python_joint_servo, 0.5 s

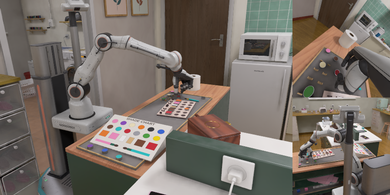R joints -18 28 83 21 66 -97, 633 322 31, 0 0 -100, 19 98 0, 16, tips 24 40 154, 24 93 156, 9 62 106, -14 57 94, -30 56 84. Torso joints 330. Base. Camera 1099 -1121 535, -42 85 -33, 90 43 -4
arm.servo_j([-0.319, 0.485, 1.446, 0.369, 1.147, -1.701])
arm.gripper.move(0.016)
arm.move_thumb(0.024, 0.040, 0.154)
arm.move_index(0.024, 0.093, 0.156)
arm.move_middle(0.009, 0.062, 0.106)
arm.move_ring(-0.014, 0.057, 0.094)
arm.move_little(-0.030, 0.056, 0.084)
torso.move(0.330)
base.move(0.000, 0.000, 0.000)

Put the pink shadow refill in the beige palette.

arm.servo_j([-0.476, 0.374, 1.613, 0.424, 0.999, -1.564])
